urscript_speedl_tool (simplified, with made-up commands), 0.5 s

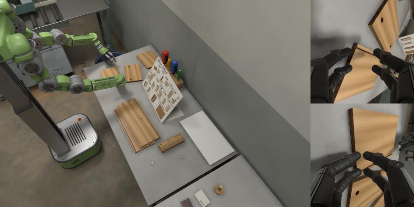R -319 1335 1161, -26 75 61, -30 -67 68, 3, tips 18 -9 147, 18 10 146, -18 10 147, -18 -10 147. L -388 1329 1380, 58 71 -41, 57 -71 -41, 39, tips 18 28 147, 18 -28 147, -18 -28 147, -18 28 147. Base. Camera 1389, 0 82 57, 100 0 0

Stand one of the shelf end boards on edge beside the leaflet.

right: speedl(in_tool([-0.001, -0.026, 0.037, -0.01, 0.01, 0.01]), a=5)
right: rq_move(250)
right: set_thumb([0.000, 0.000, 0.000])
right: set_index([0.000, 0.000, 0.000])
right: set_middle([0.000, 0.000, 0.000])
right: set_ring([0.000, 0.000, 0.000])
left: speedl(in_tool([-0.005, -0.029, 0.033, 0.00, -0.01, 0.01]), a=5)
left: rq_move(175)
left: set_thumb([0.000, 0.000, 0.000])
left: set_index([0.000, 0.000, 0.000])
left: set_middle([0.000, 0.000, 0.000])
left: set_ring([0.000, 0.000, 0.000])
set_base([0.000, 0.000, 0.000])
